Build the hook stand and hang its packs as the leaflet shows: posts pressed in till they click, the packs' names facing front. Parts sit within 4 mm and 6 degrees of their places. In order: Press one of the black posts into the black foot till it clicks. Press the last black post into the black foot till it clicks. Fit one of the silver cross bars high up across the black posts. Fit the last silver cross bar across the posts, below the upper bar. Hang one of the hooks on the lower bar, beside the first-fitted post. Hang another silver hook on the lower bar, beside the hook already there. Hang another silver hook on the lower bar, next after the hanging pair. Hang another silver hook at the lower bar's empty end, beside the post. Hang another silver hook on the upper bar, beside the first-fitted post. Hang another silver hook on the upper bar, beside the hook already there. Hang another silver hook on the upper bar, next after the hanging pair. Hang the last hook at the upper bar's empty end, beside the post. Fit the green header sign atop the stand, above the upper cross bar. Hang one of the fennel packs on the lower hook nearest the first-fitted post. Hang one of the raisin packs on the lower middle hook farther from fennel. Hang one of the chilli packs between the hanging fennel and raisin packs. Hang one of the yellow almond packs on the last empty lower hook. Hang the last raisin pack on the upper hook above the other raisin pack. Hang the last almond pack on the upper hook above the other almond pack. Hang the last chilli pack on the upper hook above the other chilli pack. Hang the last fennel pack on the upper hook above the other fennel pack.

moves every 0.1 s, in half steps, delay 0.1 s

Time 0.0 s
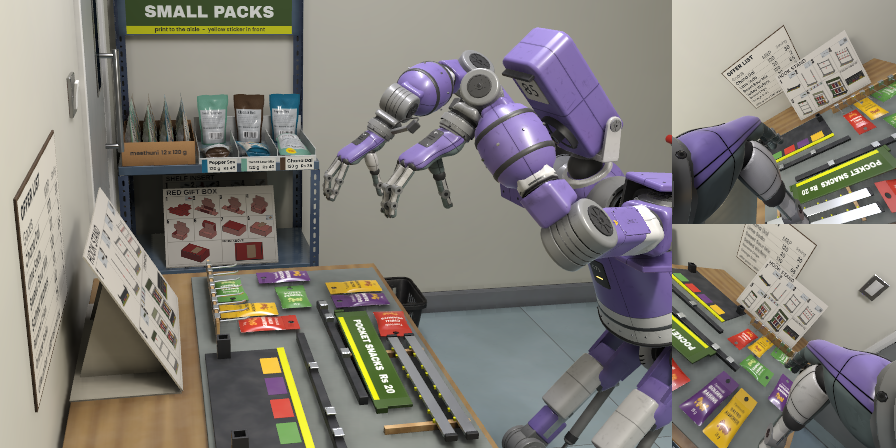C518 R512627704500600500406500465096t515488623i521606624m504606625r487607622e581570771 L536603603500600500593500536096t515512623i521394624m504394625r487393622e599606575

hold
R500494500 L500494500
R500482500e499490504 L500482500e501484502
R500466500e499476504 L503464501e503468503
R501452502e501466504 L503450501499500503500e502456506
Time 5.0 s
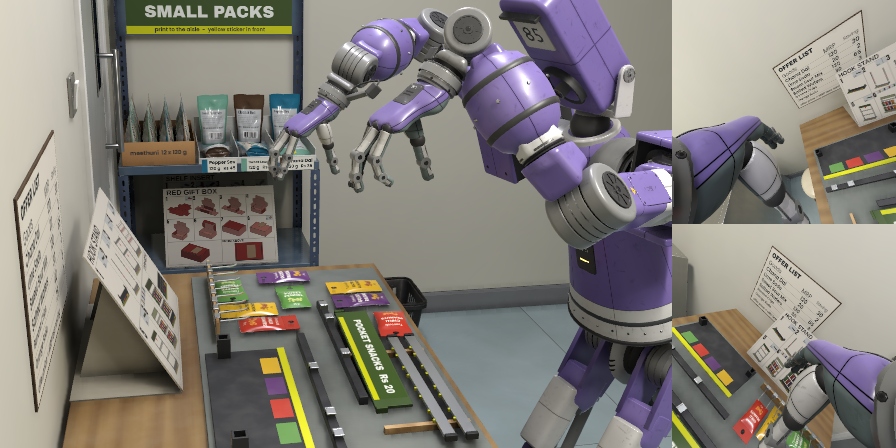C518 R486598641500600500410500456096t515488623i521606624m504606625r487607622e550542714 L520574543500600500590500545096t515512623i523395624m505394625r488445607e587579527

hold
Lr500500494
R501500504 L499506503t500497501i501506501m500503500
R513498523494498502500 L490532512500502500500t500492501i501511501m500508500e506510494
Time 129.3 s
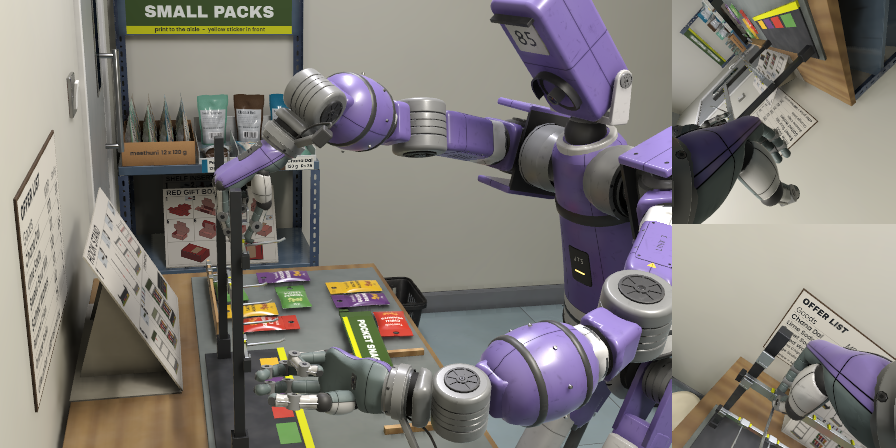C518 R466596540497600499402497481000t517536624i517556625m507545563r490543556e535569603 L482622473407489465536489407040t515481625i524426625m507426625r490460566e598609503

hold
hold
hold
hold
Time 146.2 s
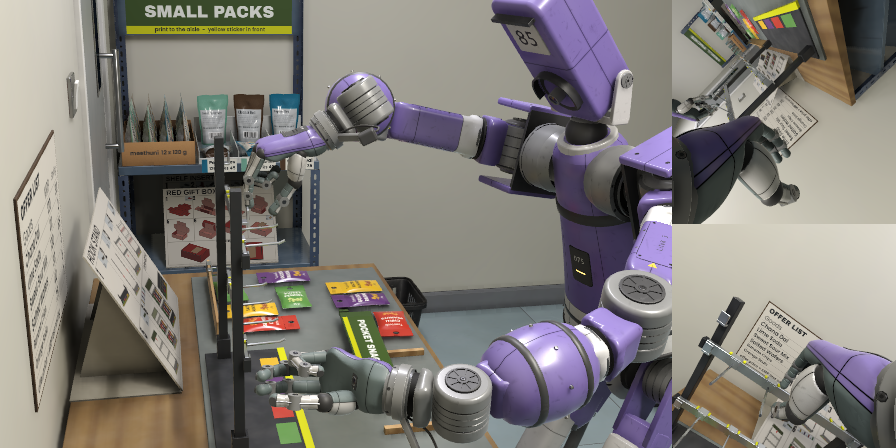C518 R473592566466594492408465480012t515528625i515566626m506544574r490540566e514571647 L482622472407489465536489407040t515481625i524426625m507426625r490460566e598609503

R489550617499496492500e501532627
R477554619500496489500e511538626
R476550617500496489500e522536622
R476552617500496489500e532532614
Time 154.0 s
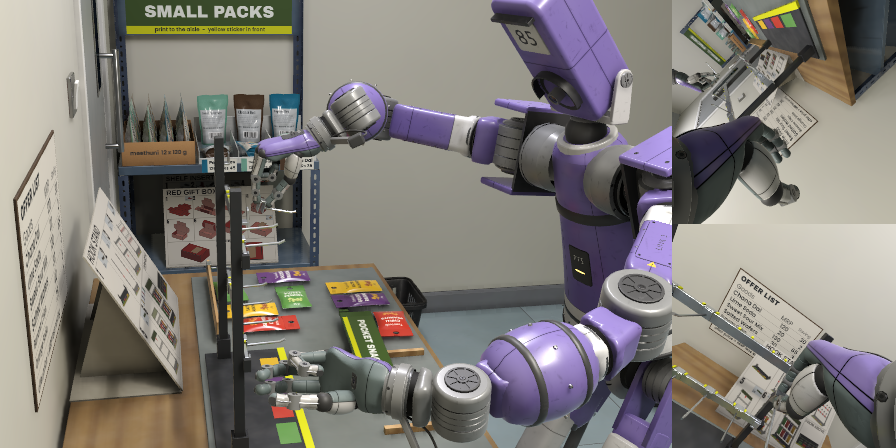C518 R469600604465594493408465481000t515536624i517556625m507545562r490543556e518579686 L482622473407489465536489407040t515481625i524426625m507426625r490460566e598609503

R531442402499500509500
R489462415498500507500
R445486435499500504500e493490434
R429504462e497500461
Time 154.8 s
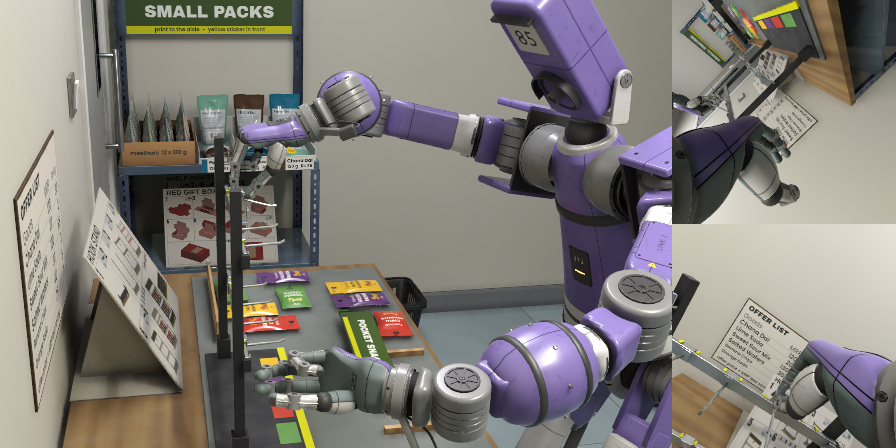C518 R462590578459591492411458482000t515536624i517556625m507545562r490543556e513573660 L482622473407489465536489407040t515481625i524426625m507426625r490460566e598609503

hold
hold
R498504501
R497508499
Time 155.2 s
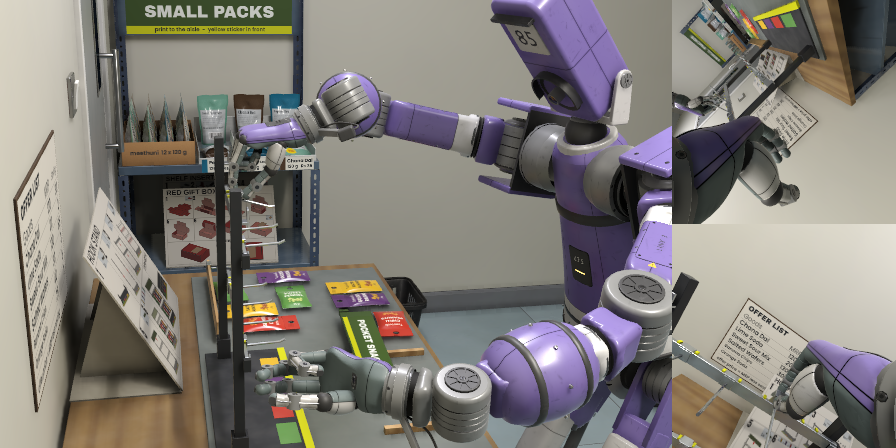C518 R461590578459591492411458482000t515536624i517556625m507545562r490543556e513573660 L482622473407489465536489407040t515481625i524426625m507426625r490460566e598609503

R497510499
R497510499498502501500
R497508499t503511496
R496506499
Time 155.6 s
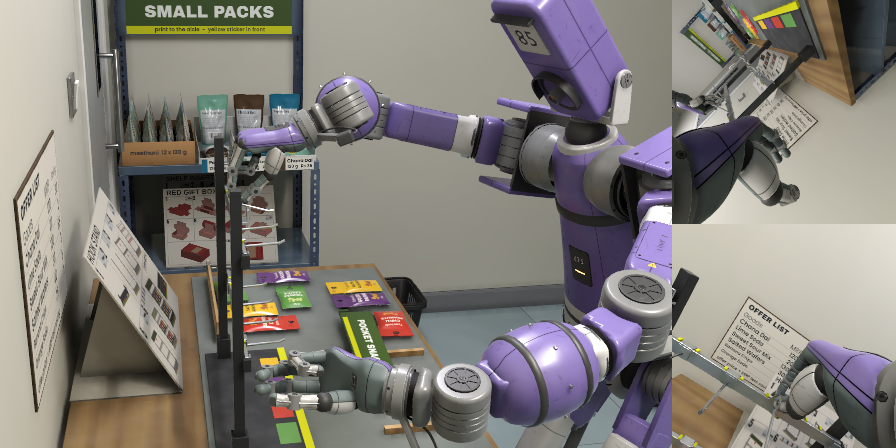C518 R461592578458591492411458483000t515536624i517556625m507545562r490543556e513574660 L482622473407489465536489407040t515481625i524426625m507426625r490460566e598609503

R494502500501500497500
R491500499503500490500
R489498498505500479500
R486500497508500468500
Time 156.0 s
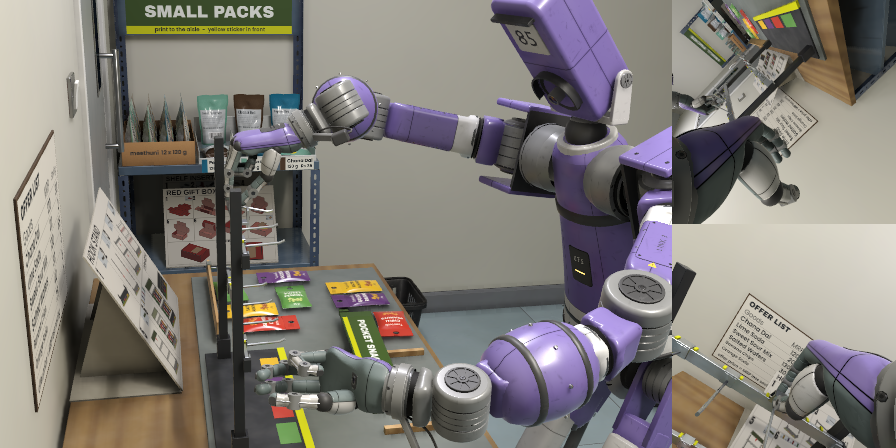C518 R460592578463593493409462483000t516535624i517556625m507545562r490543556e513574659 L482622473407489465536489407040t515481625i524426625m507426625r490460566e598609503

R486502497508500463500
R488504496507500466500
R490508497504500471500
R495510498503500480500
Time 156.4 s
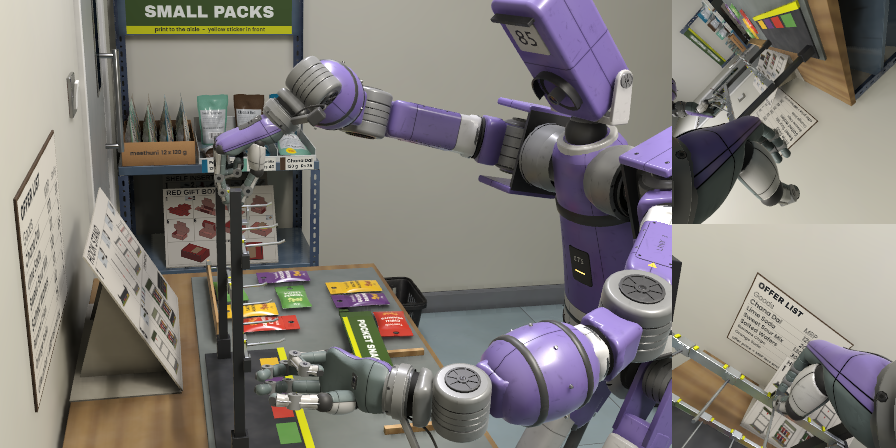C518 R458593577488599498402487482000t516535624i517556625m507545562r490543556e513571652 L482622473407489465536489407040t515481625i524426625m507426625r490460566e598609503

R497512499502500489500
R498512501502500495500
R499510503501500497500
R500506500
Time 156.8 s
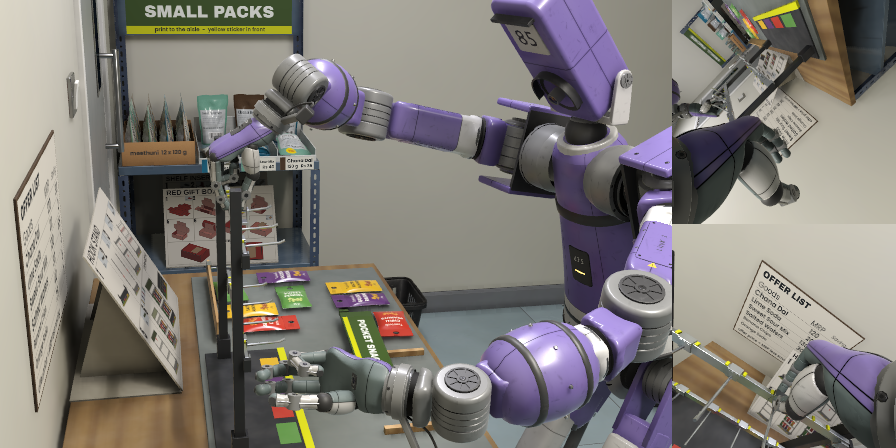C518 R458595577496600500402496481000t517535624i517556625m507545562r490543556e513572648 L482622473407489465536489407040t515481625i524426625m507426625r490460566e598609503

hold
Rt500511497
hold
hold
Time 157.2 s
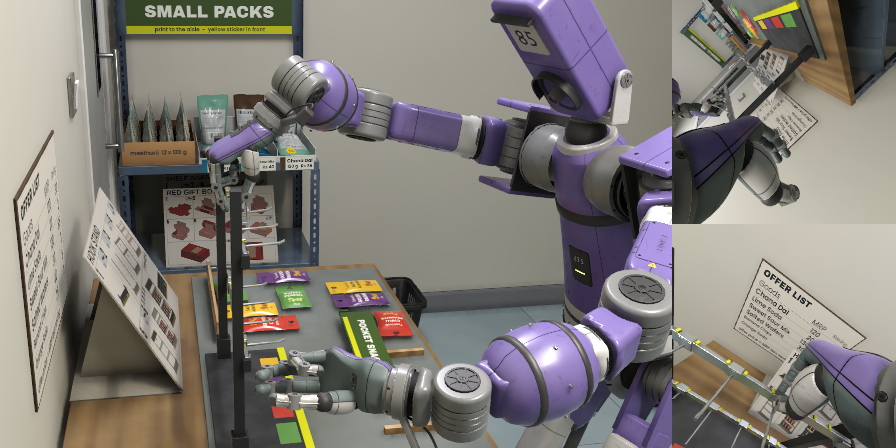C518 R458596577496600499402496481000t516535624i517556625m507545562r490543556e513572648 L482622473407489465536489407040t515481625i524426625m507426625r490460566e598609503

R499500503
hold
hold
hold
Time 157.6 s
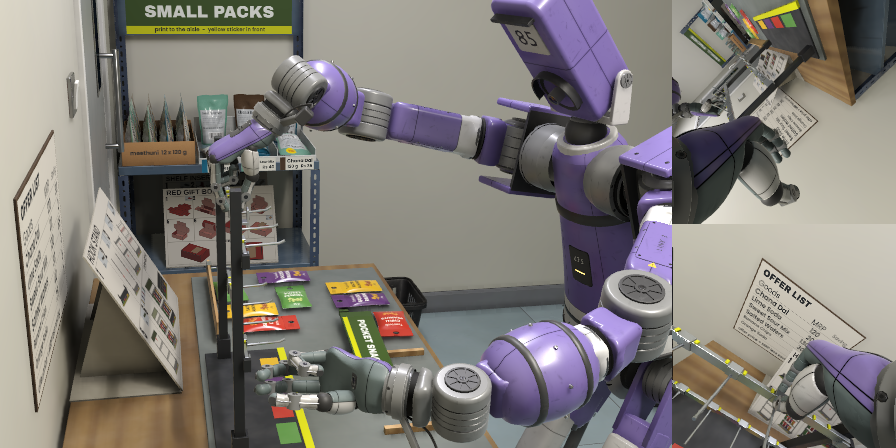C518 R458596577496600499402496481000t516535624i517556625m507545562r490543556e513572648 L482622473407489465536489407040t515481625i524426625m507426625r490460566e598609503

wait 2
Rt501508498i501493498
Rt500502500i500498500
Rt500499500i500501500
Rt500499500i500501500
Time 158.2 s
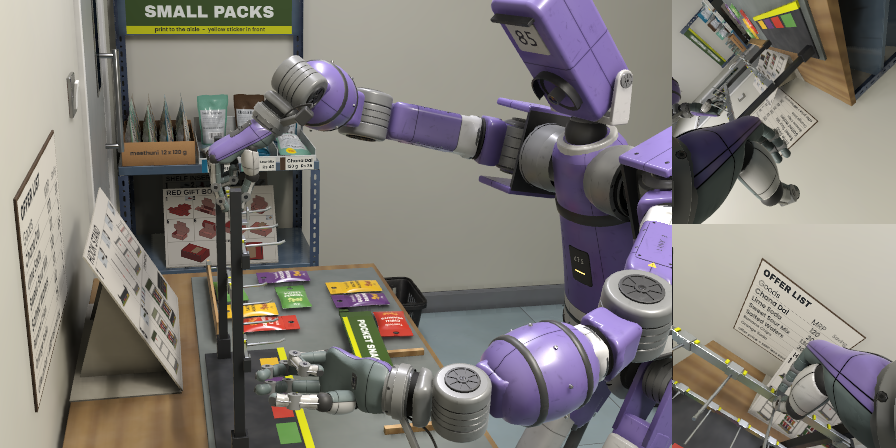C518 R458596577496600499402496481001t516535624i517557626m507545562r490543556e513572648 L482622473407489465536489407040t515481625i524426625m507426625r490460566e598609503

Rt500498499i500502499
Rt500498500i500502500
Rt500494500i499507500m500500502r500499502
Rt500495500m500497504r500499505
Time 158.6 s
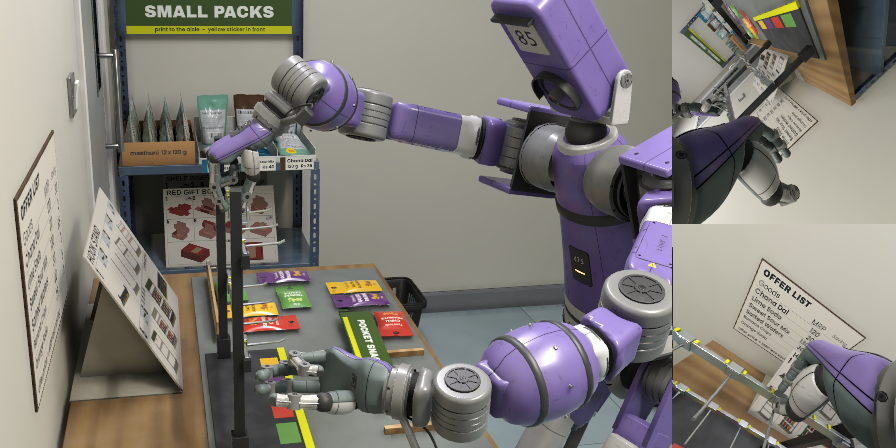C518 R458596577496600499402496481004t515533624i517559625m507545562r490543556e513572648 L482622473407489465536489407040t515481625i524426625m507426625r490460566e598609503

Ri499505500m500500506r500499505
Rm500498506r500499505
R500498500499500503500m500500507r500499505
R503486501497500516500r500499504e500490517
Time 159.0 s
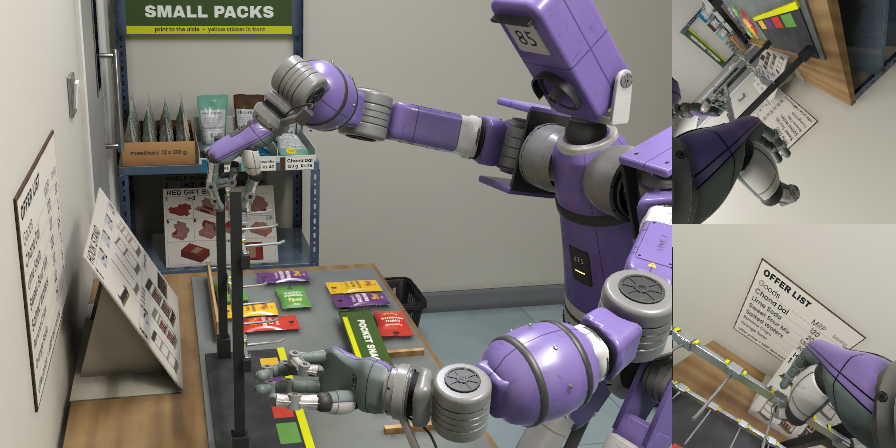C518 R458596577496600499402496481012t515528624i516565626m507544568r490542561e513572648 L482622473407489465536489407040t515481625i524426625m507426625r490460566e598609503

R511476502495500527500m500501503r500499503
R537472508493500534500m500501502
R557486522492500532500
R562502550491498529500
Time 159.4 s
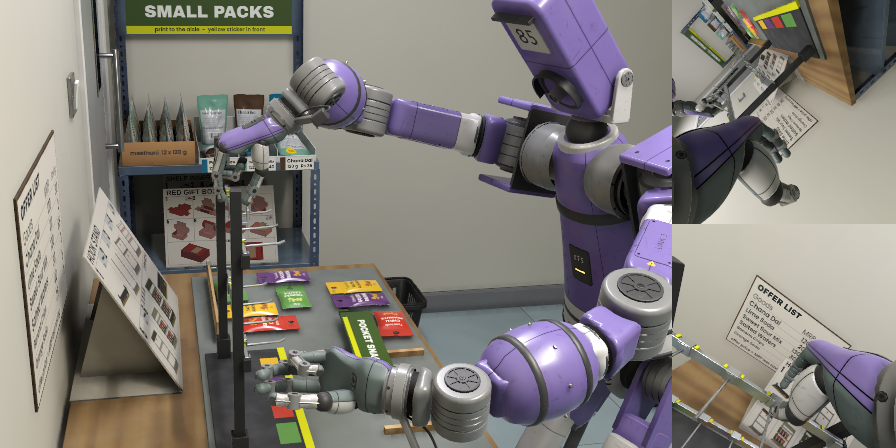C518 R460592578479598497404479482012t515528624i516566626m507543573r490540566e513571655 L482622473407489465536489407040t515481625i524426625m507426625r490460566e598608503

R551522577492496520500
R518538598494494506500e516530615
R490550608497492497500e527534622
R475554609499492492500e535536615
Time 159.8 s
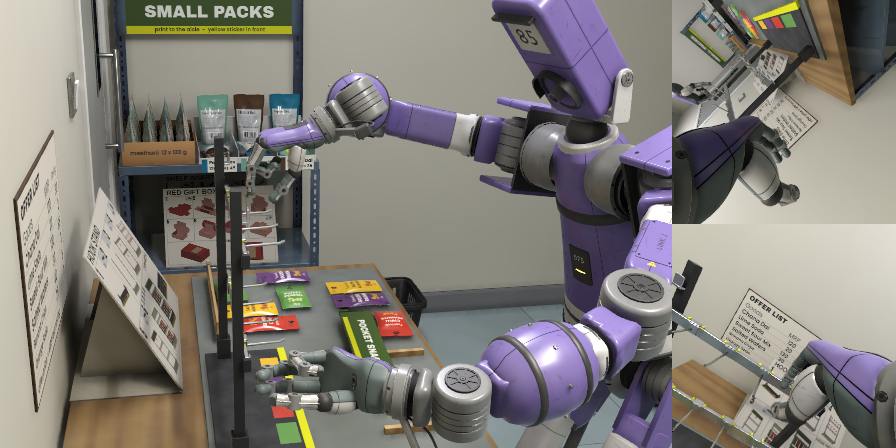C518 R469595592464593490409463481012t515528624i515566626m507544574r490540566e515576675 L482622473407489465536489407040t515481625i524426625m507426625r490460566e598608503

R473554609499494492500e544530605
R473552608499494492500
R471552610499496492500
R469556609499496492500
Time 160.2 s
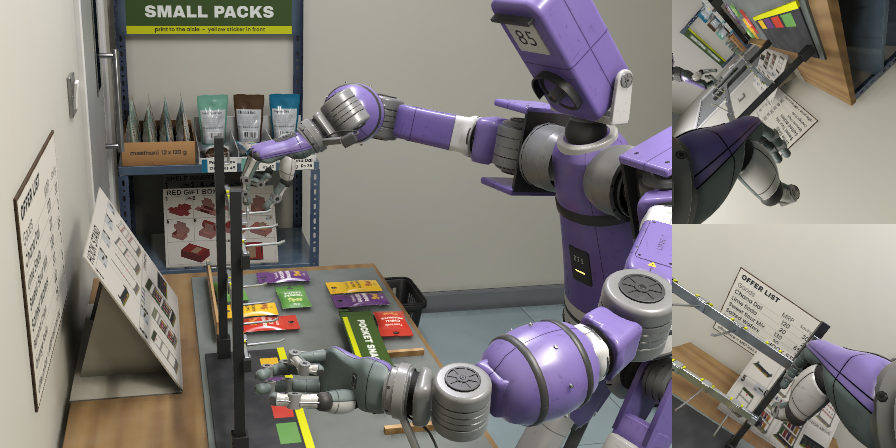C518 R465606614470594487408467477012t515528624i515566626m507544574r490540566e524582698 L482621472407488465536489407040t515481625i524426625m507426625r490460566e598608503

R467552603499496492500
R464554606501498491500
R464554606502500493500
R462552603502500493500
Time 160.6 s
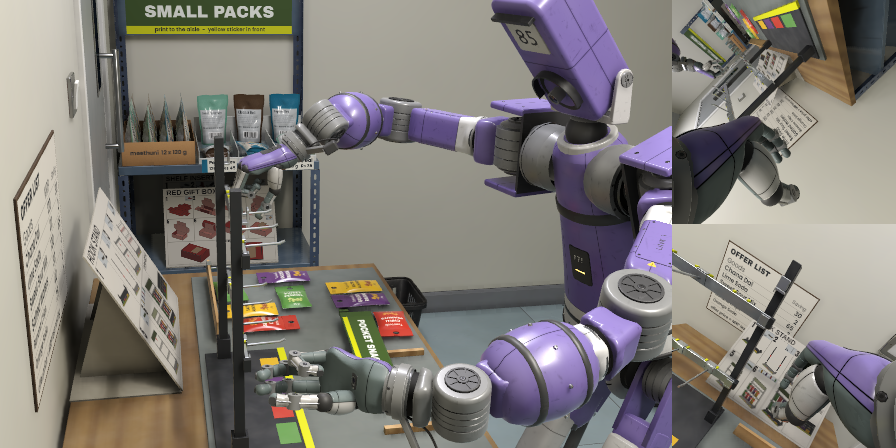C518 R458618637476596487407473474012t515528624i515566626m507544574r490540566e535587712 L482622473407489465536489407040t515481625i524426625m507426625r490460566e598608503

R461552603501500491500
R458554602503500490500
R457552598504502492500
R455552599506504492500
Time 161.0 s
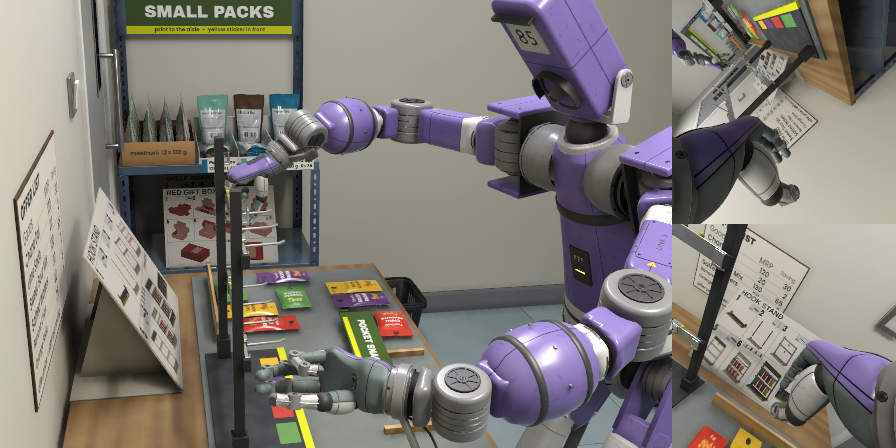C518 R451629658482598488406479474012t515528624i515566626m507544574r490540566e541588717 L482622473407489465536489407040t515481625i524426625m507426625r490460566e598608503

R454554602506504492500
R453552595506504494500
R450554599508504493500
R448554597507506491500e462510465
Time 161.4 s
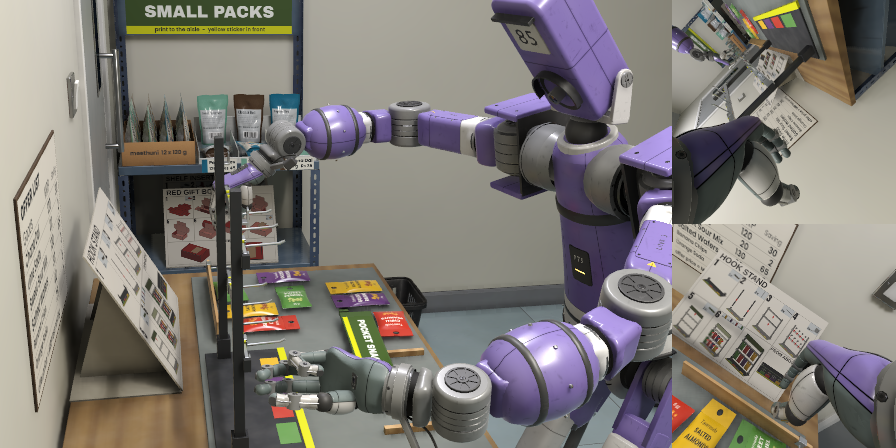C518 R442640679488599492404486476012t515528624i515566626m507544574r490540566e540590716 L482622473407489465536489407040t515481625i524426625m507426625r490460566e598608503

R448554593507506491500e451512452
R453552576508506493500
R461560563509504495500
R475566543
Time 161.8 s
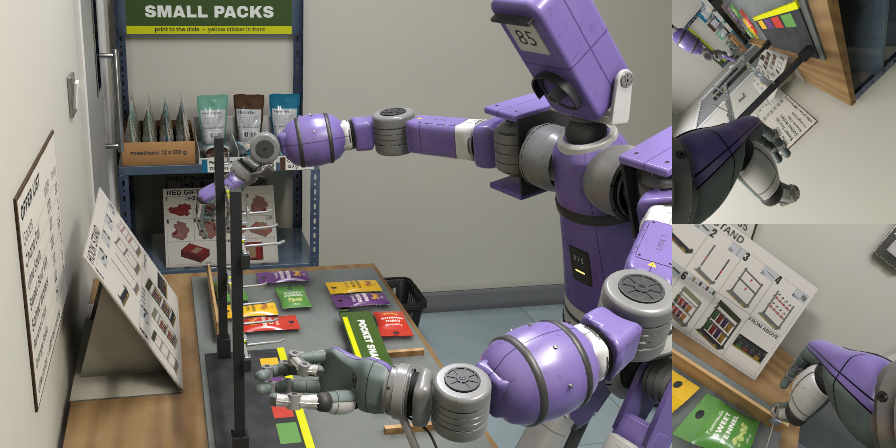C518 R432651699494600496402493479012t515528624i515566626m507544574r490540566e531593707 L482622473407489465536489407040t515481625i524426625m507426625r490460566e598608503

R488564519504502499500
R496544506
R498518501
hold
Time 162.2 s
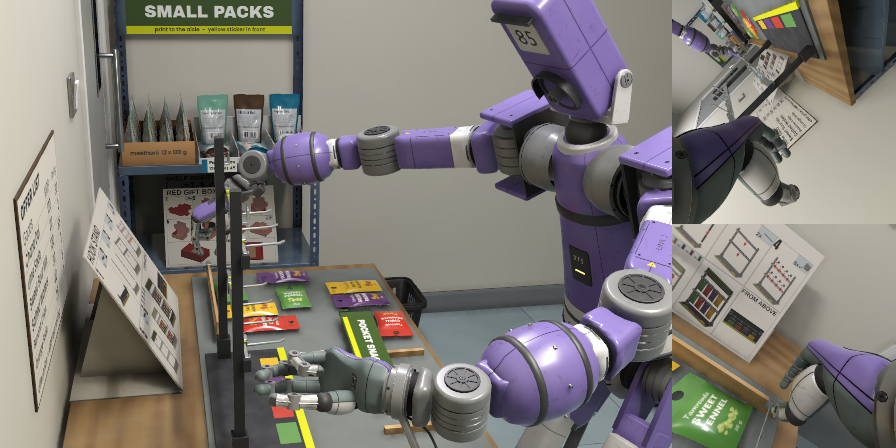C518 R428663704496600499402496480012t515528624i515566626m507544574r490540566e524601696 L482622473407489465536489407040t515481625i524426625m507426625r490460566e598609503

hold
hold
R497514503
R498528505
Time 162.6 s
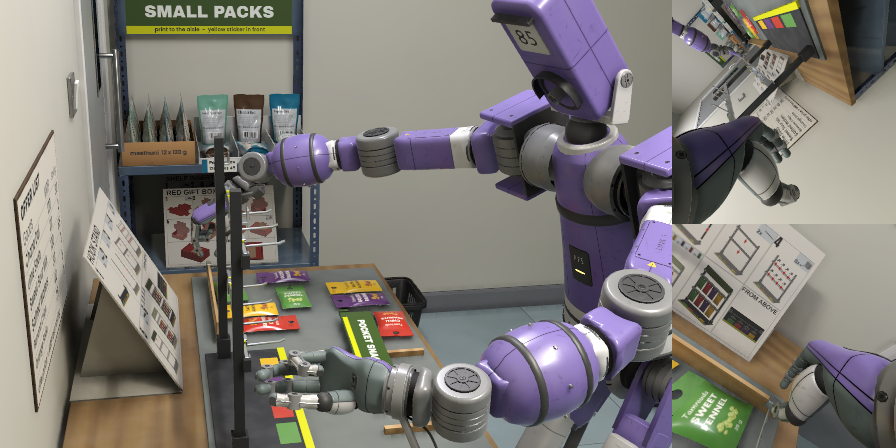C518 R428663705496600499402496480012t515528624i515566626m507544574r490540566e524601695 L482622473407489465536489407040t515481625i524426625m507426625r490460566e598608503

R498532501
R502524499
R502516499
hold
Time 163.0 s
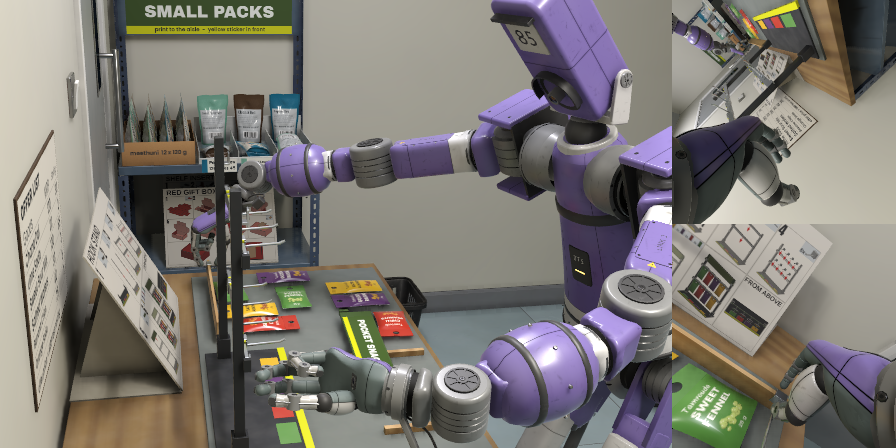C518 R428669705496600499402496480012t515528624i515566626m507544574r490540566e520605687 L482622473407489465536489407040t515481625i524426625m507426625r490460566e598609503

hold
hold
Rt499501501i500497500
Rt499504501i500495500e495502487
Rt499504500i500494500e491504474
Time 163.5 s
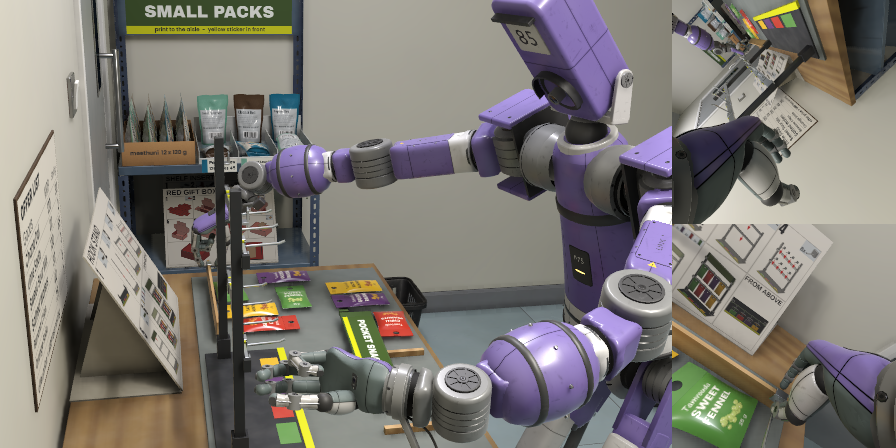C518 R428669705496600499402496480011t516528625i516564626m507544574r490540566e520605687 L482622473407489465536489407040t515481625i524426625m507426625r490460566e598609503

R499502498t499506500i500494500e493502479
Rt500507500i501494500
Rt500505500i501494500
Rt500506499i500499499
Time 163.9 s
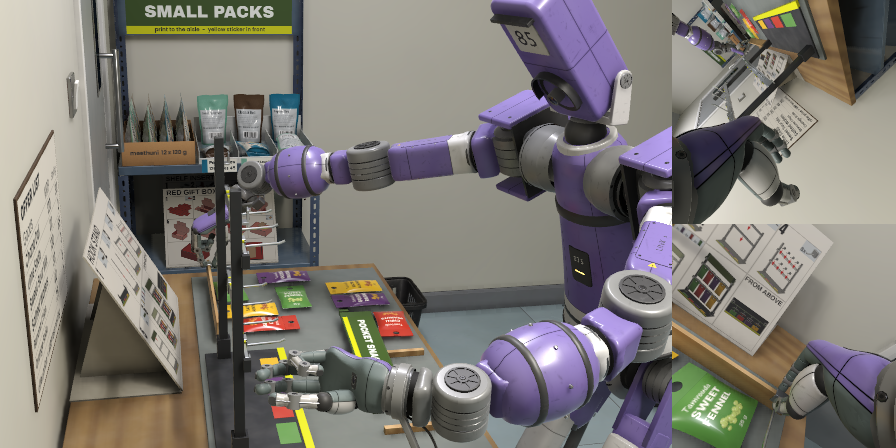C518 R428669705496600499402496480001t515535625i516558626m507544574r490540566e519606683 L482622473407489465536489407040t515481625i524426625m507426625r490460566e598609502

Rt500504498i501495498e508500523
Rt501507498i502490497m500500498r500500499e517498543
Rt501511496i502486495m500500497r500500497
Rt501511496i502485495m500500497
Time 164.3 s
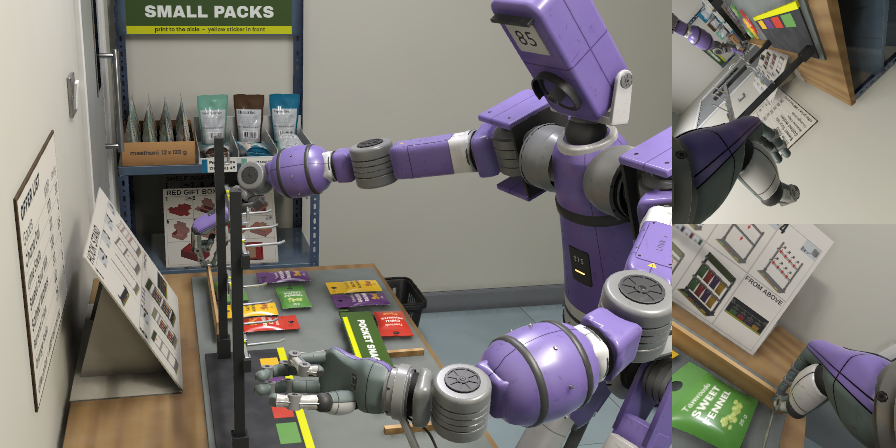C518 R428670705496600499402496480000t515536624i516558626m507544573r490540565e520605687 L482622473407489465536489407040t515481625i524426625m507426625r490460566e598609503

Rm500500497r500500497
Ri502487495m500500497r500500497
Rm500500497
Rm500500497r500500497
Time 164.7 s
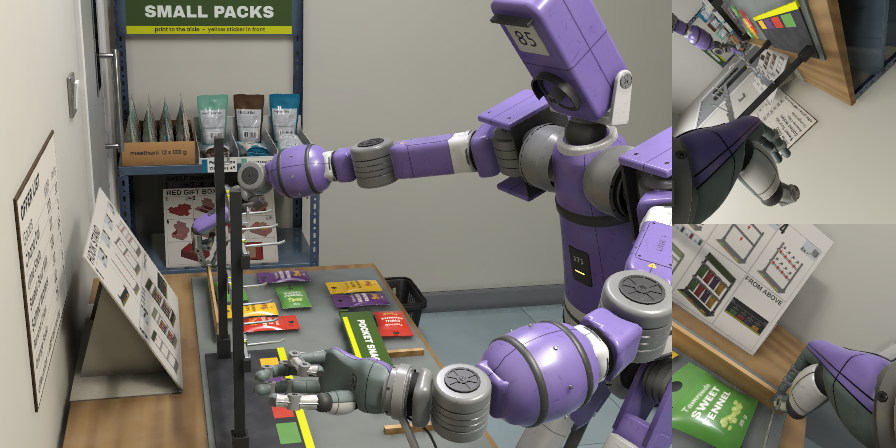C518 R428670705496600499402496480000t515536624i516557626m507544569r490540561e521605689 L482622473407489465536489407040t515481625i524426625m507426625r490460566e598609503

R500496500
R499476503t501511497m500500497r500501497
R500454500
R507440489499500503500m500500497r500501498
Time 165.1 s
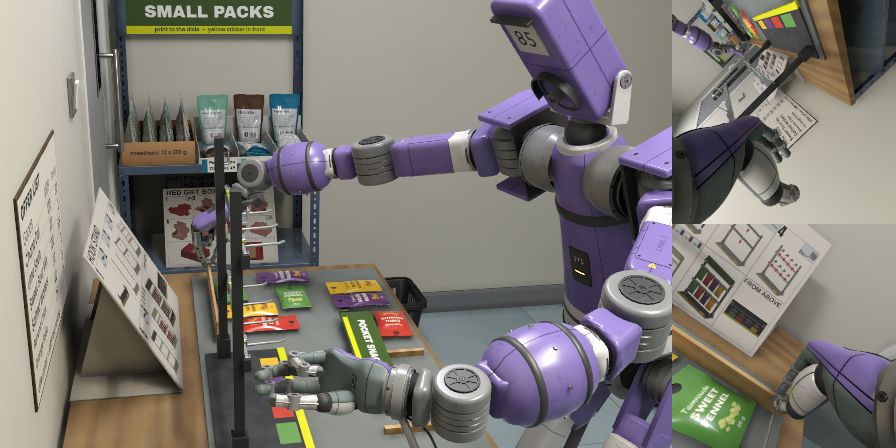C518 R428666705496600500402496480000t515536624i516557625m507544566r490541558e521604690 L482622473407489465536489407040t515481625i524426625m507426625r490460566e598609503

R514438474499500503500
R526438453498500505500m500501498r500501499
R533442433498500507500
R541442417497500510500
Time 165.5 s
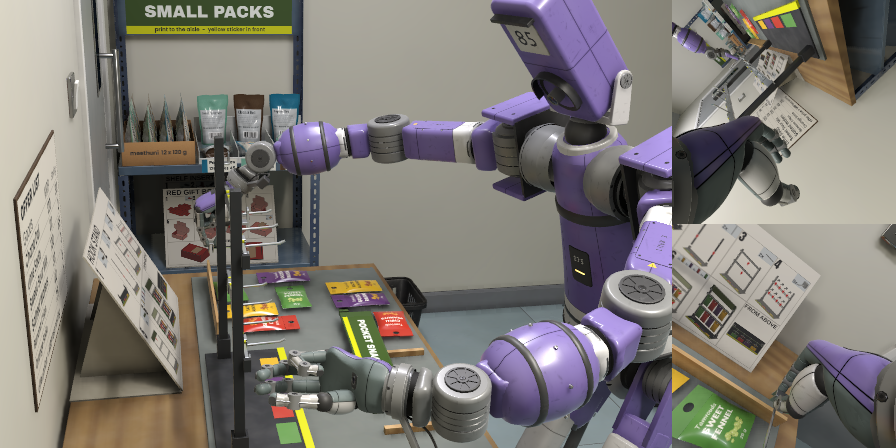C518 R431654698493600499402493480000t515536624i516556625m507545563r490542556e530596705 L482622473407489465536489407040t515481625i524426625m507426625r490460566e598609503

R543438408497500510500i502488496r500501499
R545436405496500508500
R545436405496498508500
R544434403497498510500e510484511
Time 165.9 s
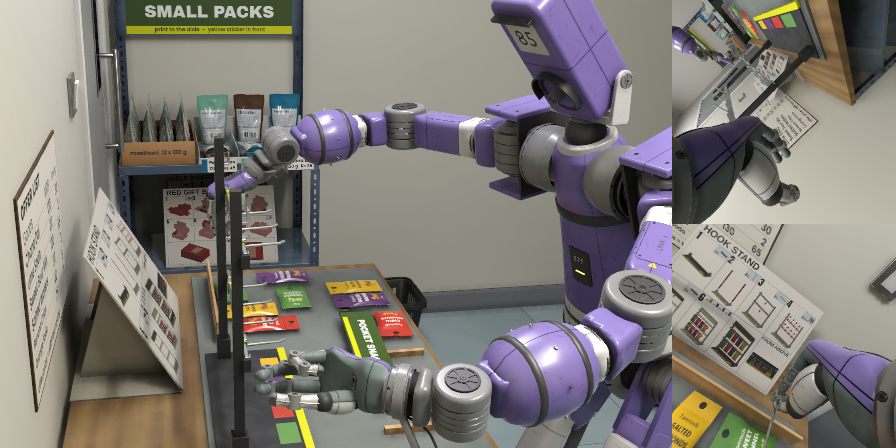C518 R440641680486599498403486481000t515536624i516557626m507545563r490543555e538591715 L482622473407489465536489407040t515481625i524426625m507426625r490460566e598609503

R543436406497500510500e504484505
R543436406496500508500
R545436405496500508500
R543434406497500510500
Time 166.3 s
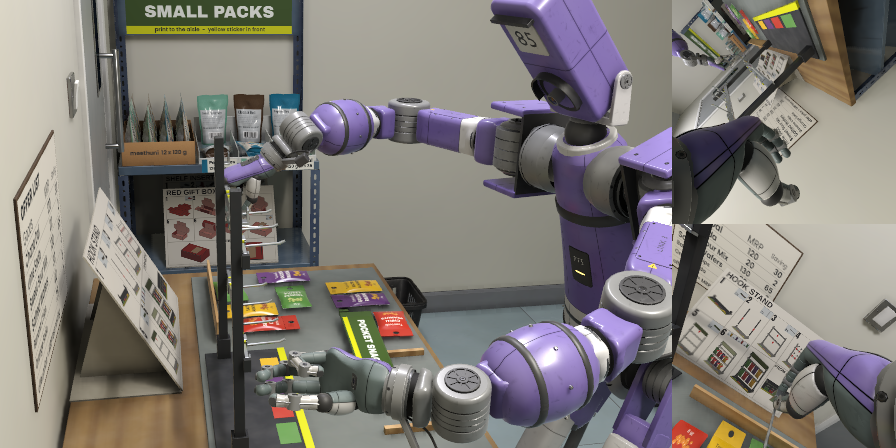C518 R449627660479598496404478481000t515536624i516556626m507545563r490543555e540588716 L482622473407489465536489407040t515481625i524426625m507426625r490460566e598609502

R542438409497500510500
R543438408498498507500
R543436408498498507500
R545434405497500510500
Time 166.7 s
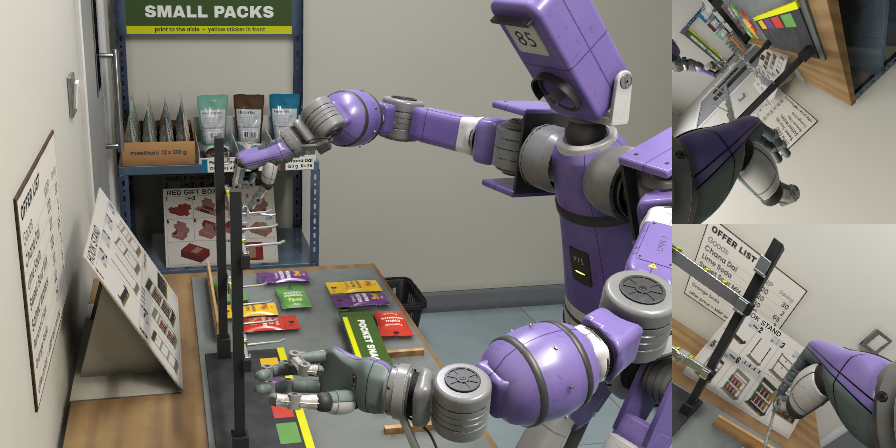C518 R457613640472596495406472481000t515536624i516556626m507545563r490543555e535586712 L482622473407489465536489407040t515481625i524426625m507426625r490460566e598609502

R543438408497500510500e462472452
R543436408499500509500
R543434408499500509500
R541440407499500509500
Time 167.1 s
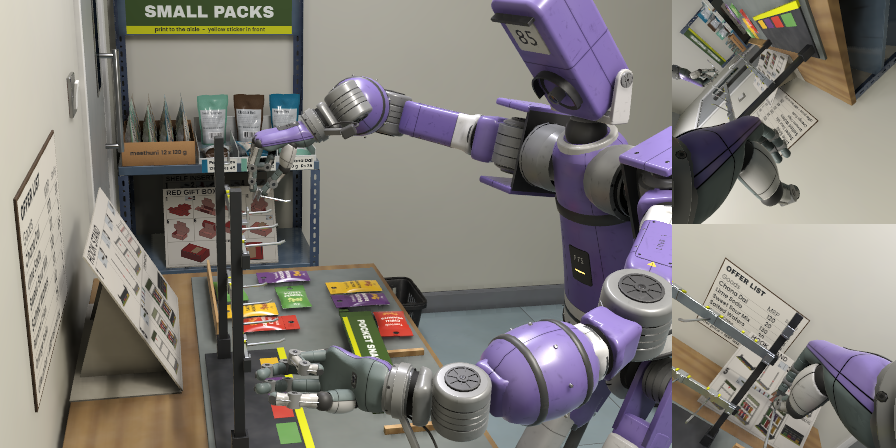C518 R466600621465594493408465482000t515536624i516556626m507545563r490543555e527581702 L482622473407489465536489407040t515481625i524426625m507426625r490460566e598608503

R536436404497500510500
R507452413499500509500
R461476431e476480432
R433498454499498503500e485490452
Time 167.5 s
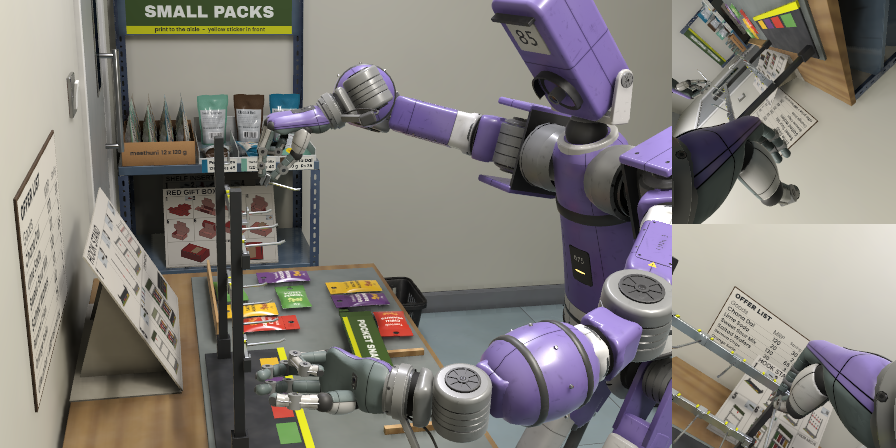C518 R470589602459591492411459482000t515536624i516556626m507545563r490543555e518575685 L482622472407489465536489407040t515481625i524426625m507426625r490460566e598609503

R432508476
R454510489
R478508497
hold
